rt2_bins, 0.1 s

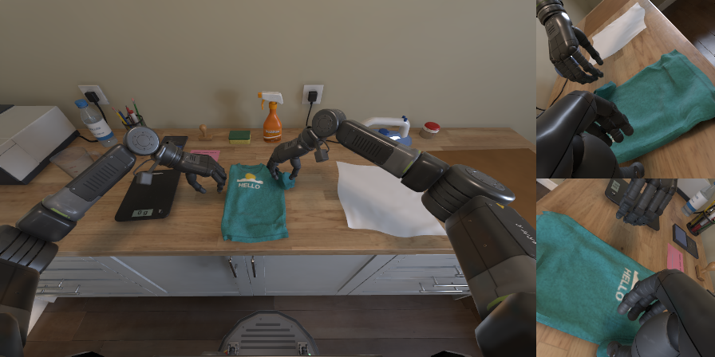R 513 -51 1003, -1 -1 -100, 14 99 -1, 33, tips 15 23 124, 21 70 126, 4 71 125, -13 71 121, -28 73 109. L 458 174 1005, 2 -11 -99, -14 98 -11, 33, tips 15 -23 124, 21 -71 125, 4 -70 125, -13 -71 121, -27 -73 109. Base. Head 0 48. Camera 72 1 1480, 67 0 -74, 0 -100 0

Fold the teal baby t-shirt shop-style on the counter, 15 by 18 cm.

0 131 127 127 129 127 127 166 128 128 128 128 128 128 128 128 128 128 128 128 128 128 128 126 127 128 128 128 128 167 128 128 128 128 128 128 128 128 128 128 128 128 128 128 128 128 128 128 128 128
